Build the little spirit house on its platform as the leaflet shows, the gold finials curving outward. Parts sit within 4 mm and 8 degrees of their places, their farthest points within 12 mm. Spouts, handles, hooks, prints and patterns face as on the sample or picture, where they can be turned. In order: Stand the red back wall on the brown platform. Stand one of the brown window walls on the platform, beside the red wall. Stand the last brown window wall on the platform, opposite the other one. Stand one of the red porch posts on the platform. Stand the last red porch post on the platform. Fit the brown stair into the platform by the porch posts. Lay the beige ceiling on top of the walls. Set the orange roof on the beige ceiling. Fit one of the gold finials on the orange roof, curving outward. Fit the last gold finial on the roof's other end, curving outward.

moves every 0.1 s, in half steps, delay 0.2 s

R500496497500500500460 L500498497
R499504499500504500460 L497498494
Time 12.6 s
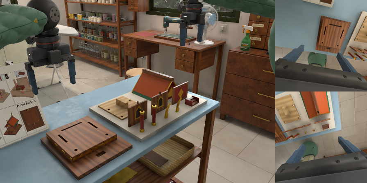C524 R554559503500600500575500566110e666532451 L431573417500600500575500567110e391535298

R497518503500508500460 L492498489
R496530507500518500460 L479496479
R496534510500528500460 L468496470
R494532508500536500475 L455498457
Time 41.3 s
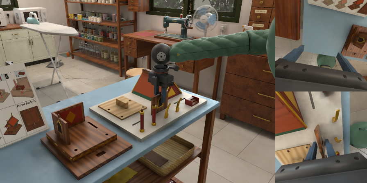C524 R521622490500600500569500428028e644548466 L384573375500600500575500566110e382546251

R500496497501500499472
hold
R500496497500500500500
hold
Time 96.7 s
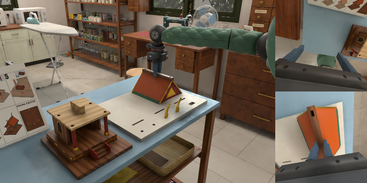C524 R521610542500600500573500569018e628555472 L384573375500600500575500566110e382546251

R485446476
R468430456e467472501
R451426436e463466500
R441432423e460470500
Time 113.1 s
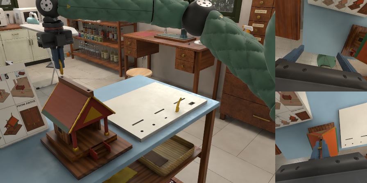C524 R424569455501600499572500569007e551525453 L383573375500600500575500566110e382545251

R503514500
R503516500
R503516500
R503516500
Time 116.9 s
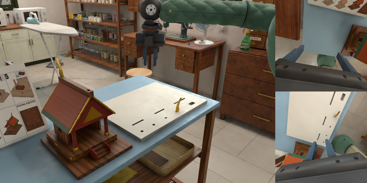C524 R511577481500600499596500473028e637532463 L384573375500600500575500566110e382546251

R590570523500542500500
R579580520501540499500
R571590517501538499500
R552592513500530500500e534542495
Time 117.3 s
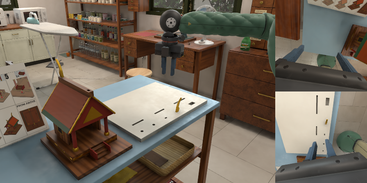C524 R530590487499600499585500447028e655542460 L384573375500600500575500567110e382546251

R537594509500524500500e518534499
R518572504
R507546499500504500500
R501522496
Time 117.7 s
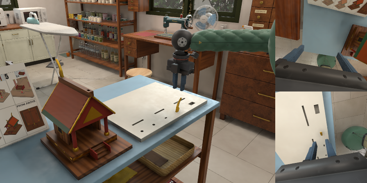C524 R541607490499600499571500430028e665552458 L384573375500600500575500567110e382546251

hold
R500496497501500499500
hold
hold
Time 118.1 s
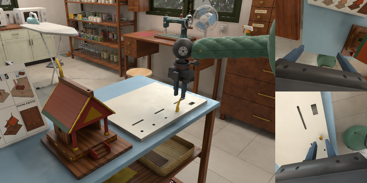C524 R543616490499600499569500427028e666554458 L384573375500600500575500566110e382546251

hold
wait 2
R496496496
hold
hold
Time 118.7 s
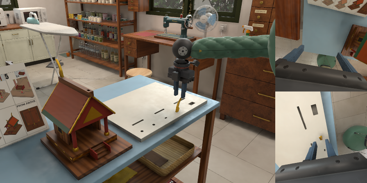C524 R543616490500600500569500427028e666554459 L384573375500600500575500566110e382546251

hold
R501512496500502500500
R501530496
R503556497
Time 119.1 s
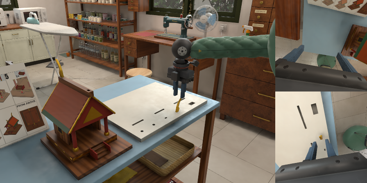C524 R542616490500600500569500427028e665554459 L384573375500600500575500566110e382546251

R501570499e483512511
R501564499e484508510
R499538499
R500516497
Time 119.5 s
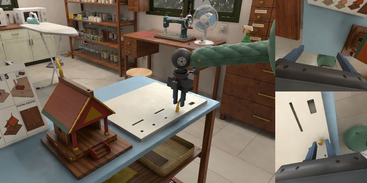C524 R543629490500600500568499427028e665557460 L384573375500600500575500567110e382546251

hold
hold
R500496497500500500472
hold
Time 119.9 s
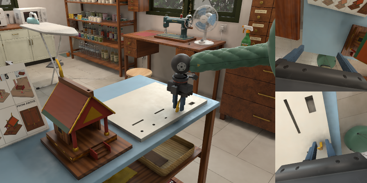C524 R543632490500600500568500427028e664558460 L384573375500600500575500566110e382546251

hold
hold
hold
hold
hold
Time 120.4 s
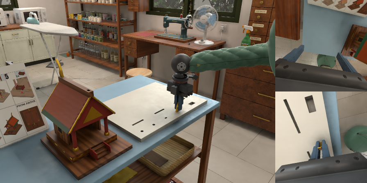C524 R542633490500600500568500427007e664558460 L384573375500600500575500567110e382546251

hold
R500488497
R500476497
R500454497
R497434497500504500500
R492412491500510500500e487470501
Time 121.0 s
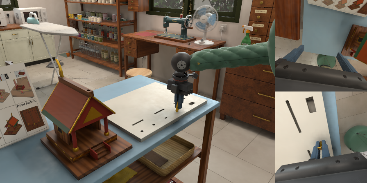C524 R542630490500600500568500427007e664558460 L384573375500600500575500566110e382546251

R483396486500518500500e480462503
R475390477500528500500e473454504
R465394470500536500500e462450507
R456402462500538500500
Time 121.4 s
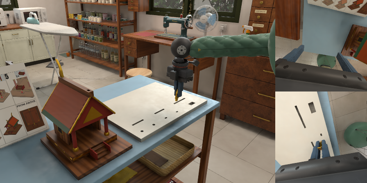C524 R540612488500600500561500421007e664553459 L384573375500600500575500567110e382546251

R448406456500538500500
R442414450500540500500
R437424447500538500500e433442510
R432430443500538500500e428438507
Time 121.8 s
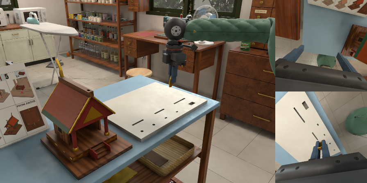C524 R531593481499600500538500407007e657543460 L384573375500600500575500567110e382546251

R428434442500538500500e424438505
R425442439500538500500e419442504
R421444434499538501500e415442502
R421450434499538501500e414442498
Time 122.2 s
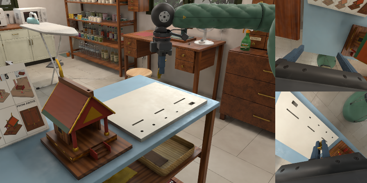C524 R517579469500600500511500401007e645531460 L384573375500600500575500566110e382546251

R423456436500538503500e414444495
R421458434501540501500e410444491
R420460433500540500500e405446487
R418464432500538500500e403448484
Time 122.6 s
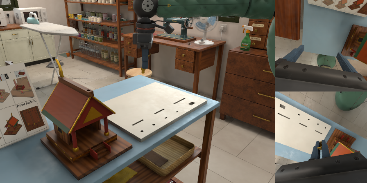C524 R501570456499600500484500401007e630518459 L383573375500600500575500566110e382546251

R420466433500538500500e405450481
R418468432500538503500e404450477
R420472433500538503500e404456474
R417478430499538501500e398460471
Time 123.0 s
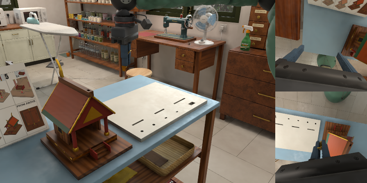C524 R484563442500600500457500410007e612506455 L383573375500600500575500566110e382546251

R418484432499538501500e398464468
R423498436500532500500
R434514444501524501500
R452534460500516503500
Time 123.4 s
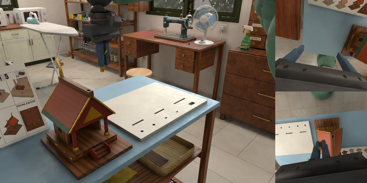C524 R466559428499600500435500424007e594496448 L383573375500600500575500566110e382546251

R472544474
R490540490499502501500
R500528497
R503512500
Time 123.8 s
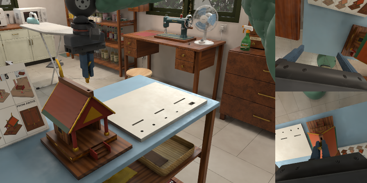C524 R457565421499600501428499431007e582495444 L383573375500600500575500566110e382546251

R504502499
hold
hold
hold
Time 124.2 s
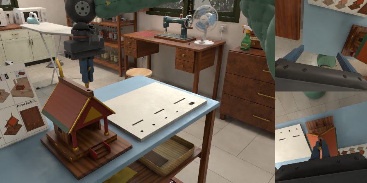C524 R456569420498600500428499431007e581496445 L383573375500600500575500567110e382546251

hold
R504498501
R506498503
R507498501
Re487502499
hold
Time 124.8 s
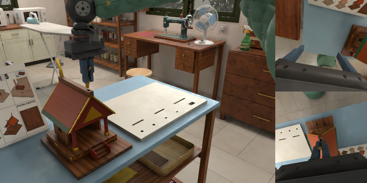C524 R457570421498600500428499431007e581496445 L383573375500600500575500566110e382546251

hold
R503502500501502499500
R503508500
R501514499
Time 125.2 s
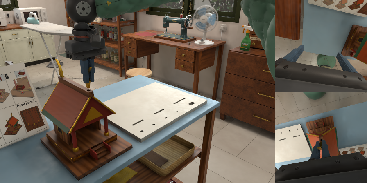C524 R457570421499600500428499431007e581495445 L383573375500600500575500566110e382546251

R501514499
R503516500
R503516500
R503516500
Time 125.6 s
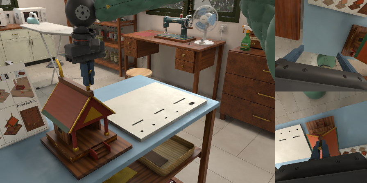C524 R457572421499600501427500432007e580496445 L383573375500600500575500567110e382546251

R501516501
hold
hold
R503504500
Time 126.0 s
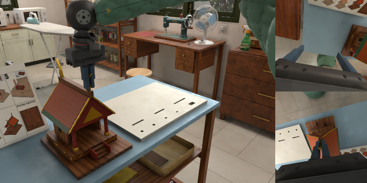C524 R457575421499600501427500432007e580497446 L383573375500600500575500566110e382546251

R503500500500500500517
hold
hold
hold
R504492499
